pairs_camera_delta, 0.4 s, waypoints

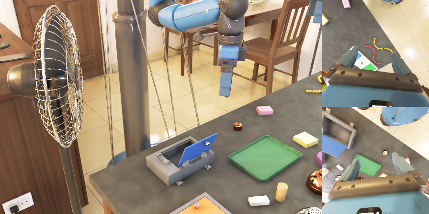R 187 -67 912, 1 87 49, 23 -48 85, 94. L 543 -321 1111, 1 87 49, 23 -48 85, 94. Base. Camera 571, -2 -87 -49

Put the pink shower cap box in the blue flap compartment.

R: position x=-2 y=-3 z=+1 rotation rx=-0.2 ry=+0.1 rz=-0.2 | L: position x=-2 y=-3 z=+2 rotation rx=-0.1 ry=+0.1 rz=-0.1 | base forward=+1 left=-1 turn_left=+0.4
